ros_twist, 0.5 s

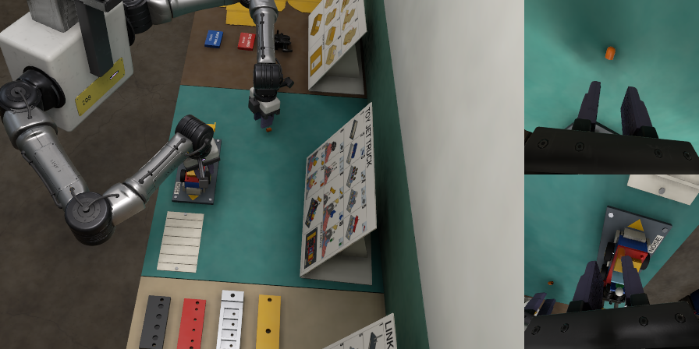R 457 -46 928, 1 18 -98, -64 -75 -14, 27. L 485 253 877, 0 -1 -100, 87 -49 0, 29. Base. Camera 1046 -914 2194, -27 57 -78, 88 48 5

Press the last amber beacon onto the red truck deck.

right_twist: {linear: {x: 0.048, y: 0.017, z: 0.093}, angular: {x: 1.00, y: 0.08, z: 0.85}}
right_gripper: {position: 0.027}
left_twist: {linear: {x: -0.004, y: 0.019, z: -0.060}, angular: {x: 0.01, y: 0.00, z: 0.01}}
left_gripper: {position: 0.029}
cmd_vel: {linear: {x: 0.000, y: 0.000}, angular: {z: 0.000}}
